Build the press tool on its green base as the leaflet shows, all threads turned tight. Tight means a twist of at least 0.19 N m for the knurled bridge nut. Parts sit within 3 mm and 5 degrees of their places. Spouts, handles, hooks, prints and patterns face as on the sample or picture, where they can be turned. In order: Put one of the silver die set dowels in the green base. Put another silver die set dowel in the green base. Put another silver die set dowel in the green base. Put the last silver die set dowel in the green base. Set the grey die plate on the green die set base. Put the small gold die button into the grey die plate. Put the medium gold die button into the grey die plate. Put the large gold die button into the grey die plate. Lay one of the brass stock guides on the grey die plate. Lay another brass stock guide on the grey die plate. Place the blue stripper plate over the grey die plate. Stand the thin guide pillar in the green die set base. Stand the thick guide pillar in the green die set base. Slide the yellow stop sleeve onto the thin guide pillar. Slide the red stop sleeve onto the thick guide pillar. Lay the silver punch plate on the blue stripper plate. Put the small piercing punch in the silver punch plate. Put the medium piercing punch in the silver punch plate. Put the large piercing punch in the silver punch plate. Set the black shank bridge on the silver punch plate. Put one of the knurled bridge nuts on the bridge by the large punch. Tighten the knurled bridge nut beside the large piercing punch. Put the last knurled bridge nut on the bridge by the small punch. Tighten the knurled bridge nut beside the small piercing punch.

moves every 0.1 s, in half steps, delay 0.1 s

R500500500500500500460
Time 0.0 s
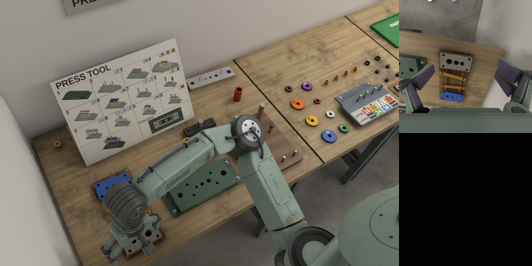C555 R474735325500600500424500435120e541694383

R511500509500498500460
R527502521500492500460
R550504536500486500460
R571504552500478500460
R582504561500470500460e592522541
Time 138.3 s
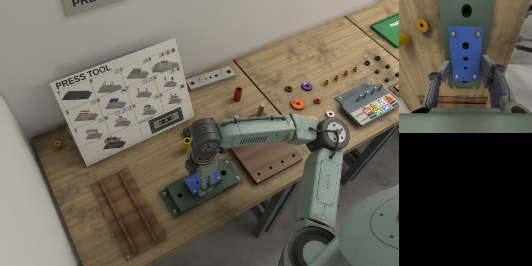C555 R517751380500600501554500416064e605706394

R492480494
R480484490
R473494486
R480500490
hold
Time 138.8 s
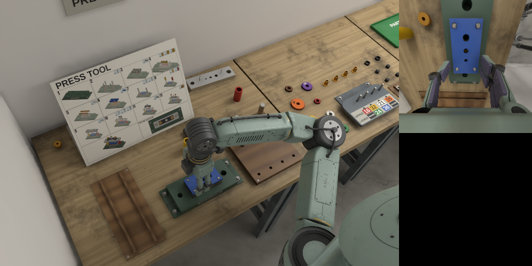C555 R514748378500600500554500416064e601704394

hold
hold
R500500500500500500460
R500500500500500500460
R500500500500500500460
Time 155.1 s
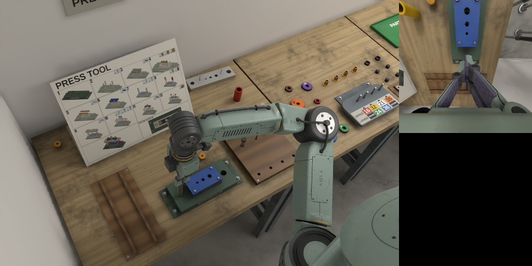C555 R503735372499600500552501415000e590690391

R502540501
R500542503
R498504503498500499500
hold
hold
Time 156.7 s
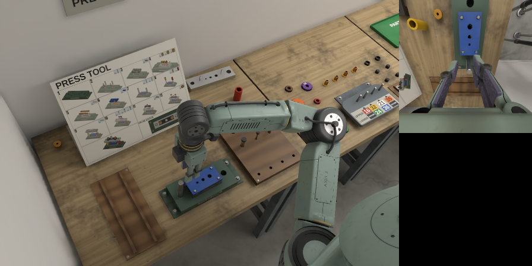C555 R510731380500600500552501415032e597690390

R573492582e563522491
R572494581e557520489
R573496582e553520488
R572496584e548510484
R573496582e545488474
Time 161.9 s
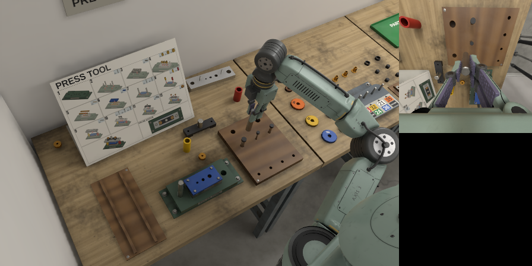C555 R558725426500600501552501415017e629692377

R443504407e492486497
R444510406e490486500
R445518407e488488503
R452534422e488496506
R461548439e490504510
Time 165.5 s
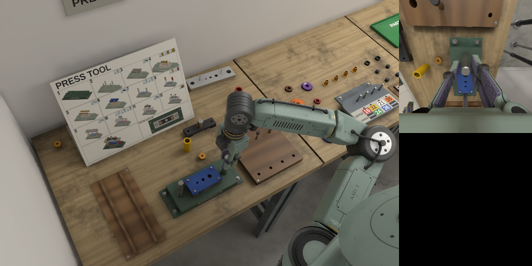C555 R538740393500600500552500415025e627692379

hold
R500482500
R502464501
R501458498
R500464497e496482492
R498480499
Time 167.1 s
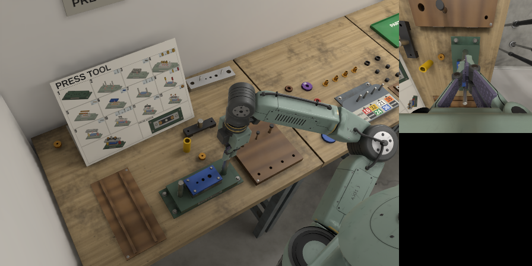C555 R538731393500600500552500415000e625689378

hold
R500502500
R500506500
R500510500
R500512500
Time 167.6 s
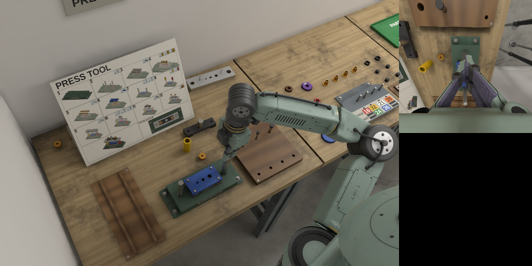C555 R538732393500600500552500415000e625689378

R502512501
R502514501
R502518501
R502524501
R502528501
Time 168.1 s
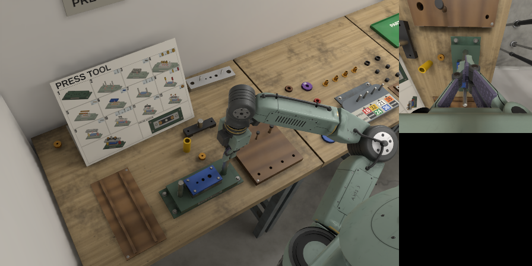C555 R538733393499600500552500415000e626690378

R502534501
R502536501
R500540503
R499540502
R500540500e504506501
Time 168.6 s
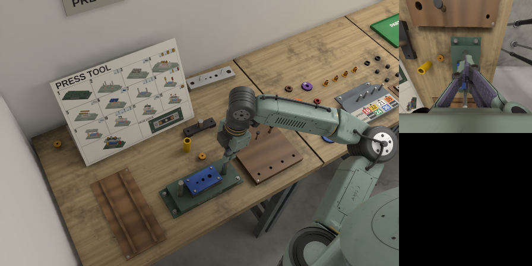C555 R538734393499600500552501415000e626691379

R502540501
R502540501
R498504503500500500500
R500504503
hold
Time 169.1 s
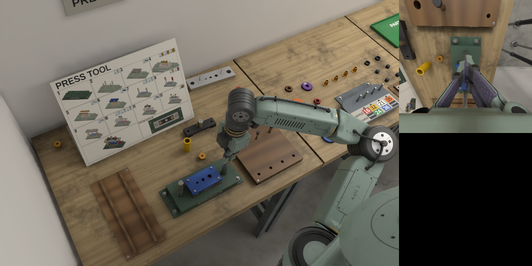C555 R538736393499600500552501415000e626691378

hold
hold
R500504500
R500504500500500497540
R501500498
R501494498
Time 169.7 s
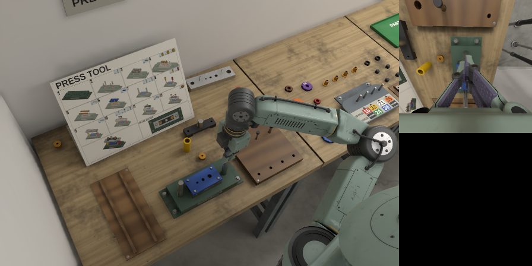C555 R538736393499600500552500415000e626691379

R492482507
R477470520e474482508
R453480537e451484520
R431500553e429492533
R418518563e418504540
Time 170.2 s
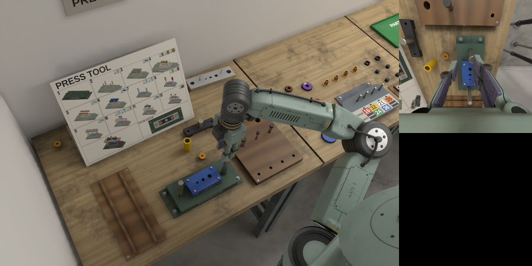C555 R533731397500600500552500415036e620688381

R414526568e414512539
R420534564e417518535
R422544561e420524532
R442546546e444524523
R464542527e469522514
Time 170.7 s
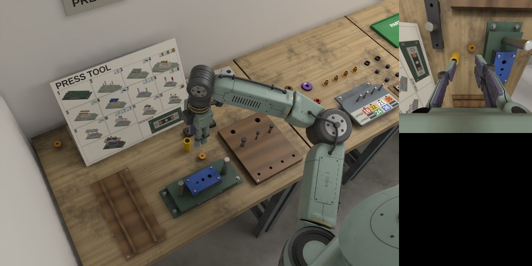C555 R512739414501600499552499415040e598692391

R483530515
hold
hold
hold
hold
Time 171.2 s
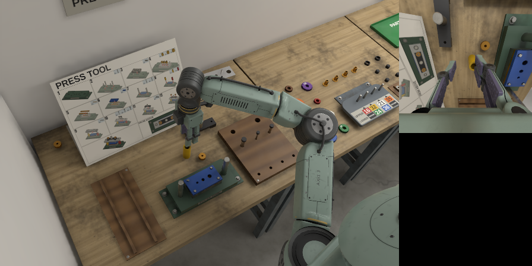C555 R507745418500600500552500415040e593695393

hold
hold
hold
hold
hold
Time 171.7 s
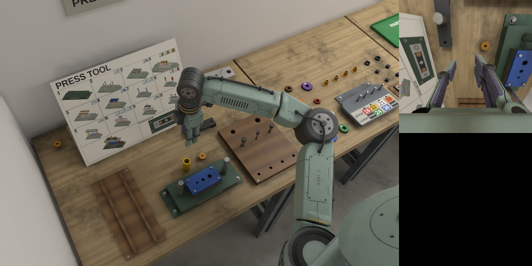C555 R507745418500600500552500415040e593695393

R499496484500500500514
R500492467
R502486448
R502484436e513480490
R500490429e512490494
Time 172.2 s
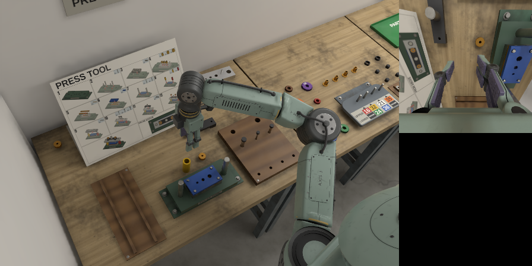C555 R507743412500600500552500415053e595694392

R501500437e505518506
R500512457e504528511
R500520477
R499514492
hold
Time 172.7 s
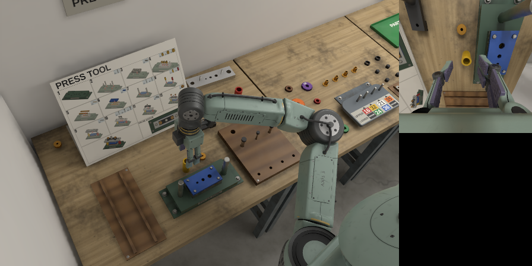C555 R507743398500600501552501415054e597696392

R500500500
hold
R500502500500500500484
R502514501
R502528501
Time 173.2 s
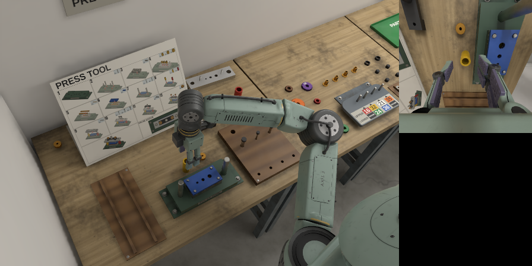C555 R507745398500600500552500415051e597696393

R502538501
R499538502
R500534500e503510502
R500526500
hold
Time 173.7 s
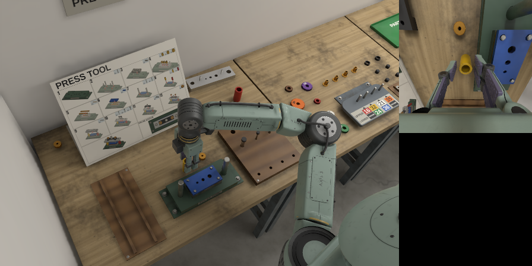C555 R507754398500600500552500415038e597700394

R500504500
hold
hold
R500500500500500500462
hold
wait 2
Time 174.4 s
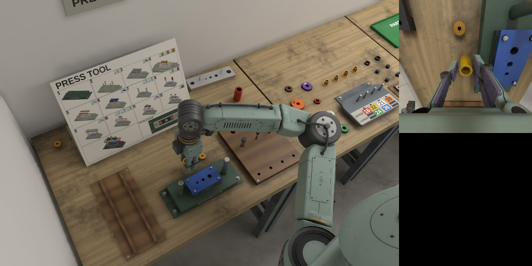C555 R507755398500600500552500415029e598701394

hold
hold
hold
hold
hold
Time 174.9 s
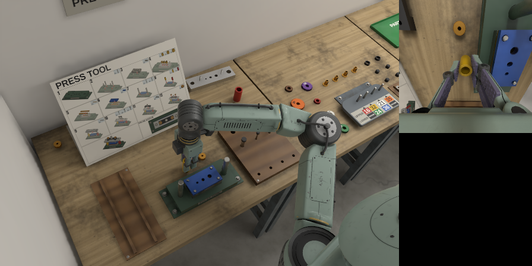C555 R507755398500600500552500415024e598701394

hold
R500496500
R500488497
R499466492
R498442483
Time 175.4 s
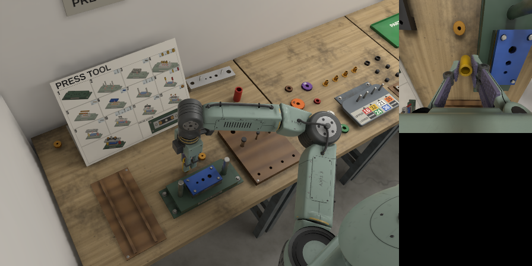C555 R507753398500600500552500415024e598700394

R494424465e490458487
R493414447e488450483
R490412434e483450482
R490418434e479452481
R489424436e477460484
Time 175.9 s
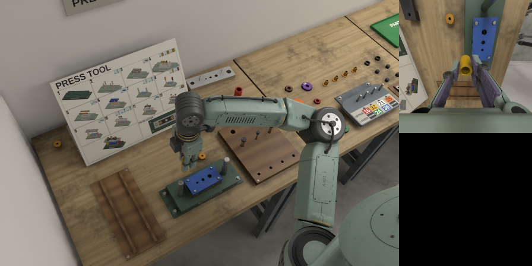C555 R506732385500600501552501415024e595690390

R491434437e470488497
R492462448e474504505
R494496462
R496520479
R499528492
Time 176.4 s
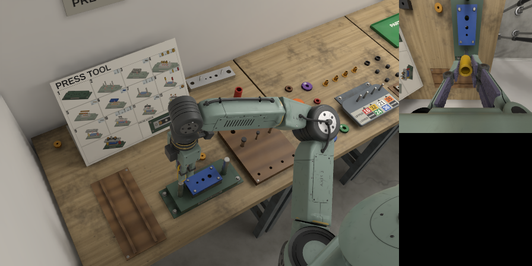C555 R504722373500600501552501415024e589686389

R498520499
R500508500
hold
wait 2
R500502503
R500504503
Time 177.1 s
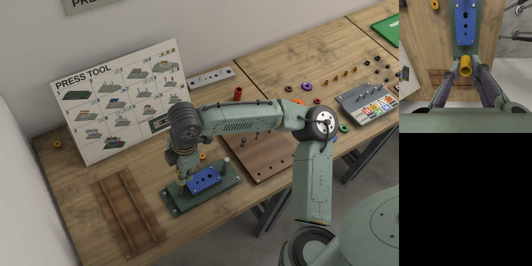C555 R503726371500600500552500415024e589687390

R500508503
R500510500
R500510500
R500510500
hold
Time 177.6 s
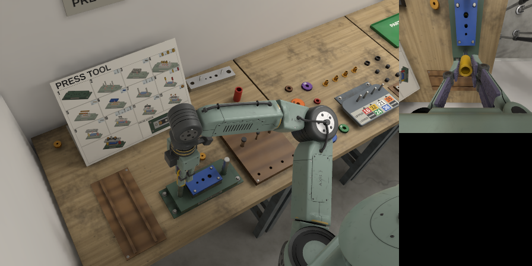C555 R503728372500600500552500415024e589689390

hold
R500500500
hold
R500504500
R500520500e504502501
R500540500e506512505
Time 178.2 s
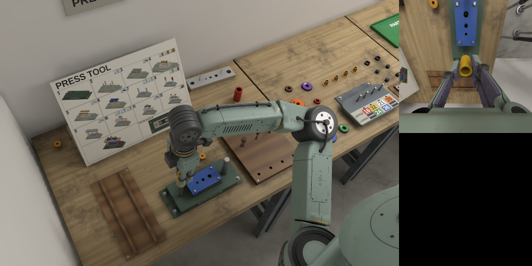C555 R503730372500600500552500415024e589689391

R502554501e505522509
R502560501e504526511
R502562501e504526511
R500558500e505524509
R502542501
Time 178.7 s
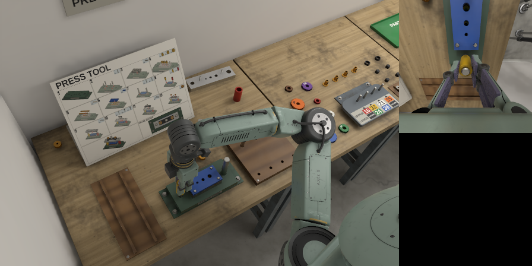C555 R503744372500600500552500415024e591694393

R502524501
R502510501
hold
hold
R502500501500500500510
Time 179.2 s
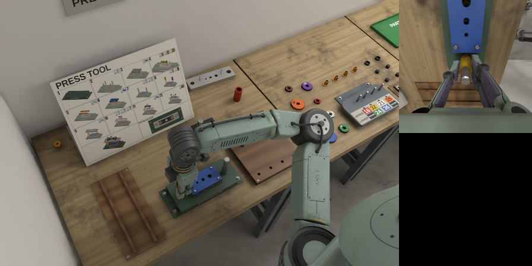C555 R503749372500600500552500415024e591697394

R502500501500500500508
hold
hold
hold
hold
R500486500500500500517
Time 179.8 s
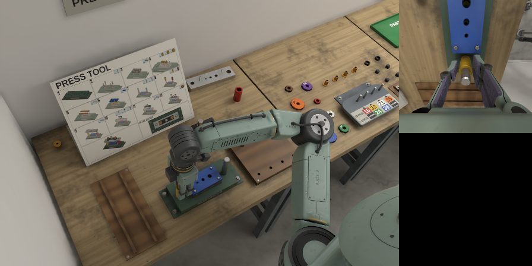C555 R504749372500600500552500415033e591697394

R500474500
R500466500
R502466501
R510456510e510478490
R523448526e524480488
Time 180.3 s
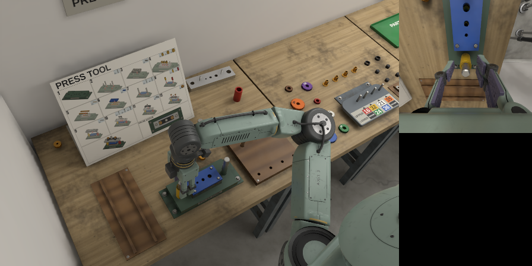C555 R504743372500600500552500415050e591695393

R544450552e544492489
R559464571e560506491
R569478584e566514490
R572486586e564518489
R572494584e559522490
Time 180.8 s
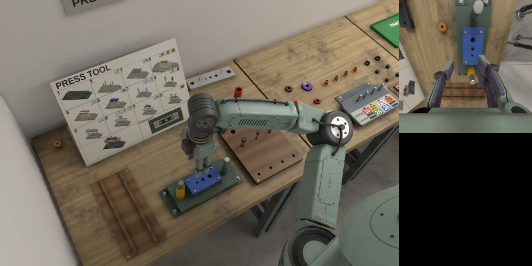C555 R514732384499600500552500415049e603694390

R571498585e555518487
R571502585e555492474
R572504584e549488472
R572504584e539504482
R574506588e534516489
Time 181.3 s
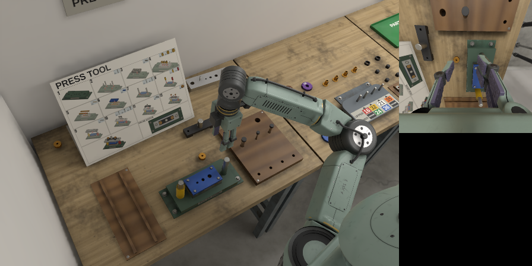C555 R535731409500600500552500415049e618696385

R571508585e526510490
R572508586e523490483
R571508585e517488485
R570508582e509500495
R571514585e503510502
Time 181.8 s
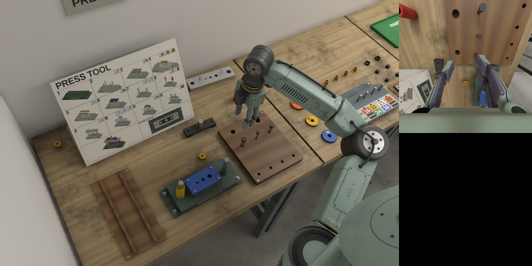C555 R552733430500600499552500415049e625697382

R571518585e499514507
R567522583e494518511
R562526576e490518513
R543532556e493516509
R524532534
